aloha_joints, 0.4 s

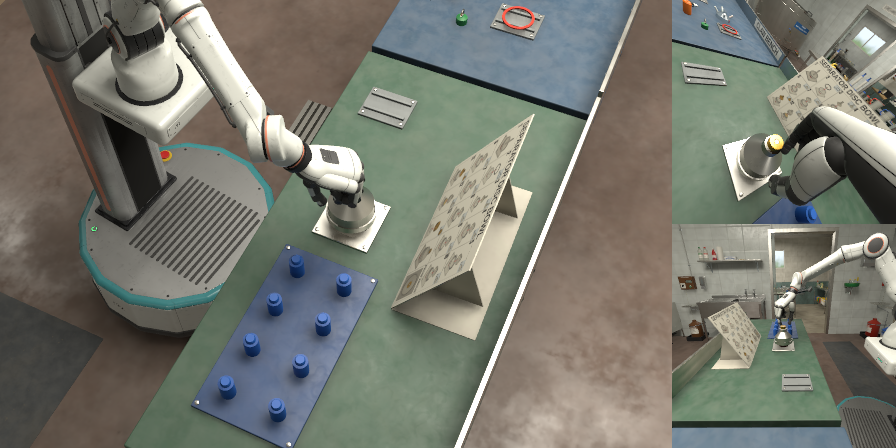R joints 20 27 88 24 65 -105, 689 -89 146, 0 0 -100, 69 72 0, 25, tips 21 35 177, 21 102 178, 9 61 104, -14 57 93, -30 56 84. Torso joints 521. Base. Camera 1323 -981 1671, -32 45 -83, 83 55 -2
[0.348, 0.476, 1.534, 0.414, 1.141, -1.834, 0.18, 0.021, 0.035, 0.177, 0.021, 0.102, 0.178, 0.009, 0.061, 0.104, -0.014, 0.057, 0.093, -0.030, 0.056, 0.084, 0.521, 0.000, 0.000, 0.000]

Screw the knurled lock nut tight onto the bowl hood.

[0.346, 0.407, 1.635, 0.438, 1.108, -1.848, 0.17, 0.021, 0.036, 0.177, 0.021, 0.096, 0.178, 0.009, 0.062, 0.104, -0.014, 0.057, 0.094, -0.030, 0.056, 0.084, 0.521, 0.000, 0.000, 0.000]
